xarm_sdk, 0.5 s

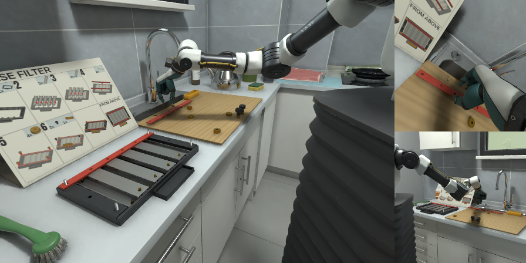R 472 -617 84, 0 0 -100, 82 -58 0, 14, tips 15 27 124, 15 68 125, 7 43 74, -10 40 66, -21 39 59. Base. Camera 442 295 359, -10 -90 -43, -99 12 -2
arm.set_servo_cartesian([471.6, -617.0, 84.3, 179.9, 0.0, 54.7])
arm.set_gripper_position(121)
arm.move_thumb(15.1, 26.6, 124.3)
arm.move_index(14.9, 67.5, 125.5)
arm.move_middle(6.7, 43.1, 74.1)
arm.move_ring(-9.8, 40.4, 66.1)
arm.move_little(-21.1, 39.5, 59.3)
base.move(0.0, 0.0, 0.0)

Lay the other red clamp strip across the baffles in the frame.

arm.set_servo_cartesian([451.4, -658.9, 84.9, 179.7, 0.0, 54.6])
arm.set_gripper_position(123)
arm.move_thumb(15.2, 26.6, 124.4)
arm.move_index(14.8, 67.0, 125.4)
arm.move_middle(6.6, 43.1, 73.8)
arm.move_ring(-9.9, 40.3, 65.8)
arm.move_little(-21.2, 39.5, 58.6)
